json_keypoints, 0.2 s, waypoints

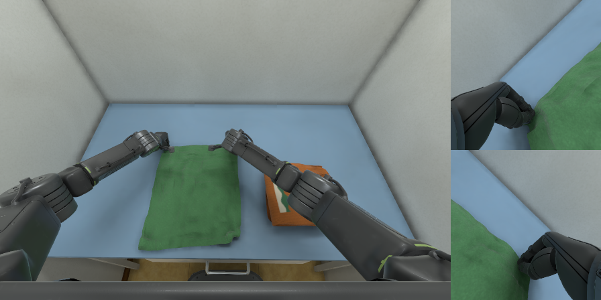R 626 -17 820, 6 0 -100, 100 0 6, 0, tips 12 37 103, 18 41 105, 4 37 104, -10 38 102, -23 40 91. L 620 247 819, 6 0 -100, -100 0 -6, 0, tips 12 -38 103, 19 -39 105, 4 -38 105, -10 -39 103, -23 -39 92. Base. Head 0 54. Camera 129 2 1498, 58 0 -82, 0 -100 0
{"right": {"points": [618.8, -16.5, 940.2, 616.2, -16.5, 819.8, 636.2, -16.6, 821.0], "thumb": [12.4, 36.5, 103.3], "index": [18.2, 41.5, 105.3], "middle": [3.8, 37.1, 104.3], "ring": [-10.4, 38.0, 102.3], "little": [-22.7, 40.0, 91.3]}, "left": {"points": [613.2, 247.3, 938.4, 610.0, 247.3, 818.1, 630.0, 247.2, 819.2], "thumb": [11.8, -38.3, 103.4], "index": [19.0, -39.0, 104.5], "middle": [3.9, -37.9, 105.2], "ring": [-10.2, -38.5, 102.5], "little": [-23.5, -39.5, 91.7]}, "base": [0.0, 0.0, 0.000], "head": [0.000, 0.951]}

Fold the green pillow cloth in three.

{"right": {"points": [601.0, -17.2, 961.2, 604.1, -17.4, 840.8, 624.0, -17.5, 843.0], "thumb": [14.3, 46.3, 99.4], "index": [16.3, 33.4, 102.2], "middle": [4.0, 35.3, 103.4], "ring": [-10.4, 38.7, 102.3], "little": [-22.7, 39.9, 91.3]}, "left": {"points": [594.6, 246.0, 958.7, 597.6, 245.9, 838.3, 617.5, 245.9, 840.5], "thumb": [13.9, -48.8, 99.2], "index": [17.0, -32.3, 101.8], "middle": [3.5, -34.7, 103.8], "ring": [-10.2, -38.9, 102.1], "little": [-23.4, -40.3, 91.7]}, "base": [0.1, -0.1, 0.000]}
